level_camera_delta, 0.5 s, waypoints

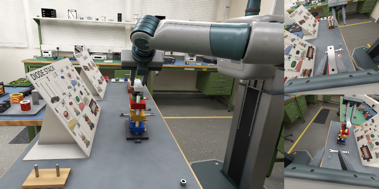R 51 169 965, 10 66 -74, -99 0 -14, 56. L -10 158 691, -8 67 74, 99 0 11, 29. Camera 365, 1 29 96, 100 -5 0

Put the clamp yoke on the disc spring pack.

R500500501 L499511498503500498471
